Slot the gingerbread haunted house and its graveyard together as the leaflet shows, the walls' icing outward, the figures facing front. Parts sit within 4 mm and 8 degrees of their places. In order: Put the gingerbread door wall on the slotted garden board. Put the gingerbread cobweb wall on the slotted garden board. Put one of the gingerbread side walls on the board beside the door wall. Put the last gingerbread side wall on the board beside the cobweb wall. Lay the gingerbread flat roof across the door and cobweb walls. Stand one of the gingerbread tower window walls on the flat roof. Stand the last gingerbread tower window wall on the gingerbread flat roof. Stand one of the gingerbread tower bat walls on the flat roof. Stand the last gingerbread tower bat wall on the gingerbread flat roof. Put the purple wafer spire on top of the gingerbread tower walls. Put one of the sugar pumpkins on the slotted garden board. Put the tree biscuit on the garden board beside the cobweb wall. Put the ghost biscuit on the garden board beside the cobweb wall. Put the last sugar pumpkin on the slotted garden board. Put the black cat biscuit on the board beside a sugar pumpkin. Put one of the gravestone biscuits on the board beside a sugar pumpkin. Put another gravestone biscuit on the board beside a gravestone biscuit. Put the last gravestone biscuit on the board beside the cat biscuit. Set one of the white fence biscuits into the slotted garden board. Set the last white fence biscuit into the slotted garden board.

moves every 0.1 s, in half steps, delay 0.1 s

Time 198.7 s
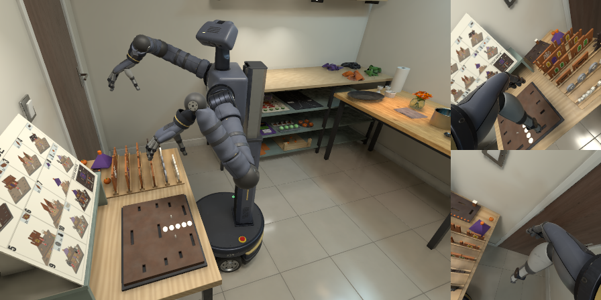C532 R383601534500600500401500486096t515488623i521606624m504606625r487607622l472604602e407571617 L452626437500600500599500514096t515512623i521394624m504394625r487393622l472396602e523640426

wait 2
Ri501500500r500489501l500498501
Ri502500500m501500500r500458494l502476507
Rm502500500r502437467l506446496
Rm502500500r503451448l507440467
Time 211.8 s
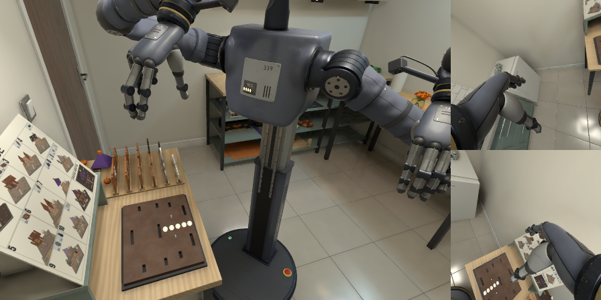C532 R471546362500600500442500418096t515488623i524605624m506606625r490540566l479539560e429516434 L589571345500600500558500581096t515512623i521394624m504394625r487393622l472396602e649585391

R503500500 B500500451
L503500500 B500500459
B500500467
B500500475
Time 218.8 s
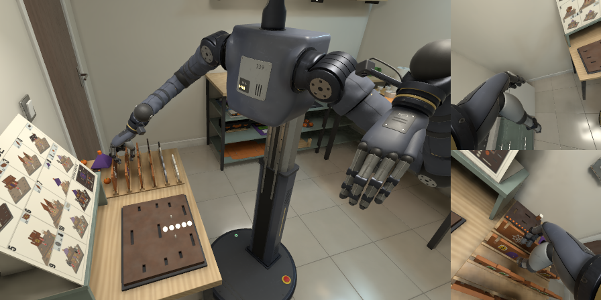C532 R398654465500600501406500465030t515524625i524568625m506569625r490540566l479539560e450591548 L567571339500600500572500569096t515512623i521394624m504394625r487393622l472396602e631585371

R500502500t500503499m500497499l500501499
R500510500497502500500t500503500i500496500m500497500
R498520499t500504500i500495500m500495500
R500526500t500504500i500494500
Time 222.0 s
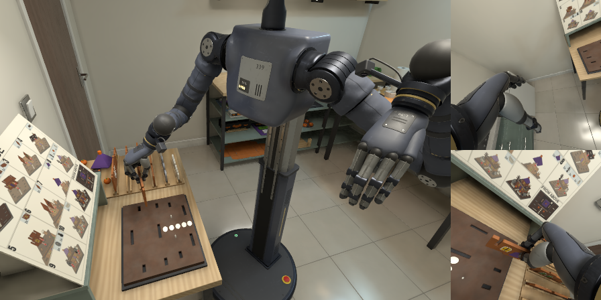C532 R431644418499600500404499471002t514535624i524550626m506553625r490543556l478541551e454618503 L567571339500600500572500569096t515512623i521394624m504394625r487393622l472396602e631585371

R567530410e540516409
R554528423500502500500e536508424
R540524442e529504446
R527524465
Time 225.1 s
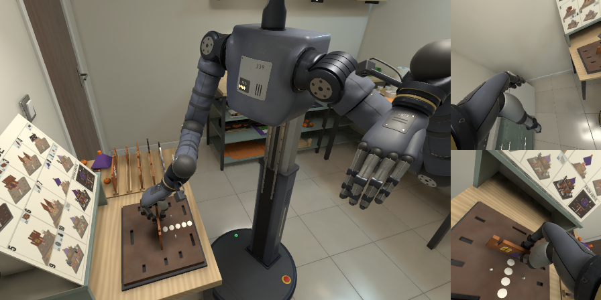C532 R448662393500600502402500480008t514531625i523551626m506556625r490543556l478541551e469623478 L567571339500600500572500569096t515512623i521394624m504394625r487393622l472396602e631585371

R500478500i500515500m500508501r500497503l501497503
R499462502500498500500t500499500i500511499r500499505l501498505
R490442510500486500500m500503500r500499504l500499503e470492512
R478434521500470500500l500500502e449488534
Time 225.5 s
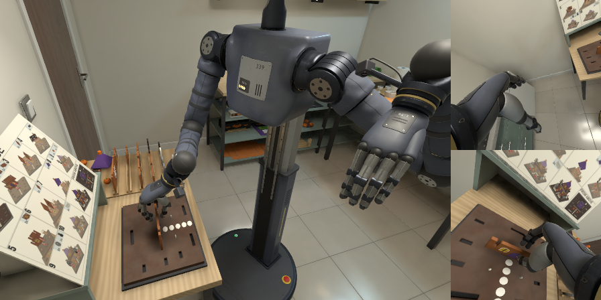C532 R448657393500600502402500479023t515526624i523565626m506564625r490541559l479539554e468623478 L567571339500600500572500569096t515512623i521394624m504394625r487393622l472396602e631585371

R465454536498452499500t500501500r500500502l500500502e436484567
R456484547500438497500i500499499r500500502e430476597
R454500553501430498500r500500502l501500502e427464611
R454502553500428500500r500500502e428450609
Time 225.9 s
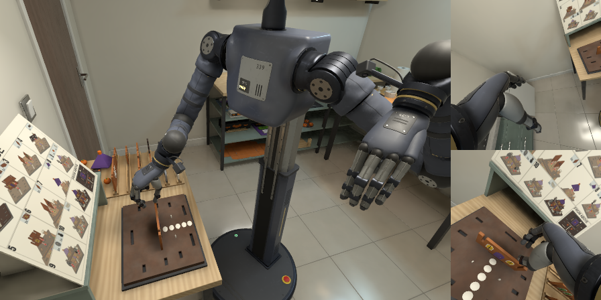C532 R442648400500600501415500448022t515528624i523565626m506565625r490541563l478539557e455619491 L567571339500600500572500569096t515512623i521394624m504394625r487393622l472396602e631585371

R454502550498430499500r500500502l500500502e429438605
R455502549498430499500r500500502
R454500550500430497500
R452500552500430497500
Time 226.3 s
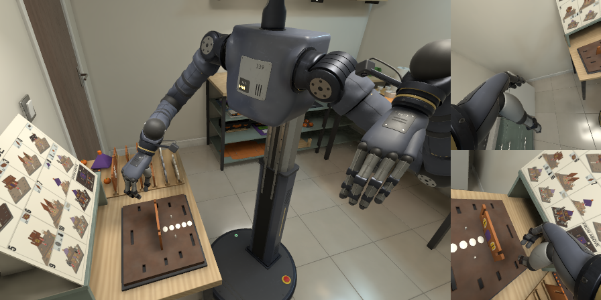C532 R432648411499600501453501412022t515528624i523565625m506565625r490541565l478539559e440607512 L567571339500600500572500569096t515512623i521394624m504394625r487393622l472396602e631585371

R450502552500430497500
R450502552500430497500
R449500549498432499500
R450502548498434499500
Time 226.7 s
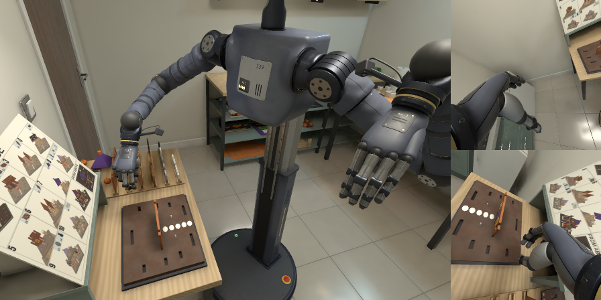C532 R421648424499600501511502401022t515528624i523565625m506565625r490541566l478539559e428586524 L567571339500600500572500569096t515512623i521394624m504394625r487393622l472396602e631585371

R453502547500434497500
R453502547500430497500
R452502549500428497500
R454500550500430497500
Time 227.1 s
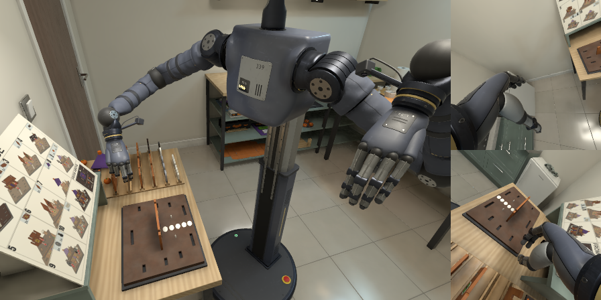C532 R412649433499600500552501415022t515528624i523565625m506565625r490541566l478539559e425584523 L567571339500600500572500569096t515512623i521394624m504394625r487393622l472396602e631585371

R454500550500430500500
R455502549502428501500
R454504550503428500500
R454502550503430500500
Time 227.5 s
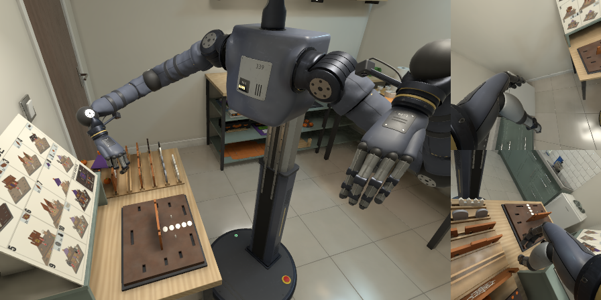C532 R402649443500600499588500453022t515528624i523565625m506565625r490541566l478539559e422584514 L567571339500600500572500569096t515512623i521394624m504394625r487393622l472396602e631585371

R454502550503430500500
R455504551504430501500
R458506548503434502500
R463510542502440501500
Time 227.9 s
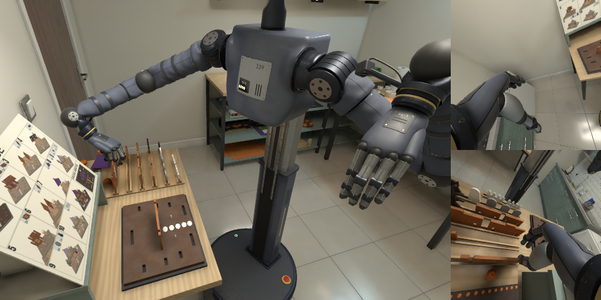C532 R391649455501600499600499509022t515528624i523565625m506565625r490541566l478539559e419581501 L567571339500600500572500569096t515512623i521394624m504394625r487393622l472396602e631585371

R475520529503458500500
R486530515504478501500
R494524505503492502500
hold
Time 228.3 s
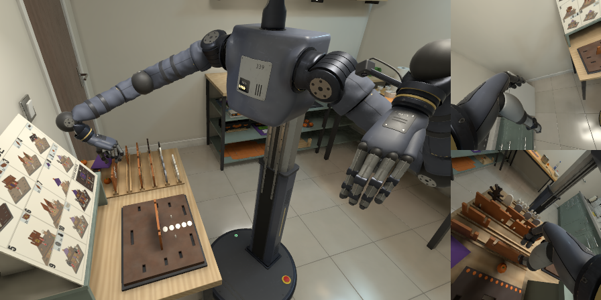C532 R386653460501600500594499534022t515528624i523565625m506565625r490541566l478539559e418582497 L567571339500600500572500569096t515512623i521394624m504394625r487393622l472396602e631585371

hold
hold
hold
R500512500t500504500i500498500m500497500
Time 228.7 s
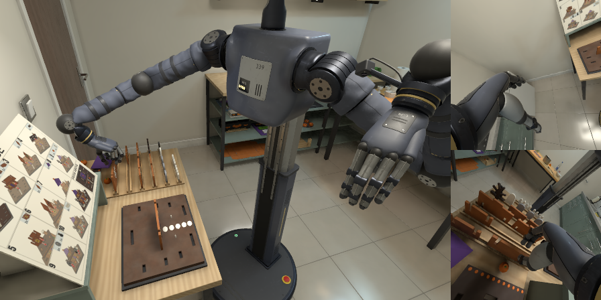C532 R386654461500600501594500535022t515528624i523565625m506565625r490541566l478539559e419582496 L567571339500600500572500569096t515512623i521394624m504394625r487393622l472396602e631585371

R501524498499500502500t500505500i500496500m500496500
R501530498t500505500m500496500
R500530500t500505500i500496500m500496500
R500524500t500505500i500496500m500496500
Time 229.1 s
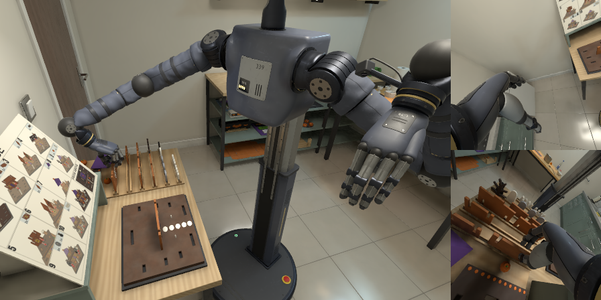C532 R386659460500600500594500535013t515533624i523561625m506561625r490541566l478539559e420584493 L567571339500600500572500569096t515512623i521394624m504394625r487393622l472396602e631585371

R500514500t500505500i500496500m500496500
R500506500t500505500i500496500m500496500
Rt500503500i500496500m500495500
R500502500i501500500m501500500
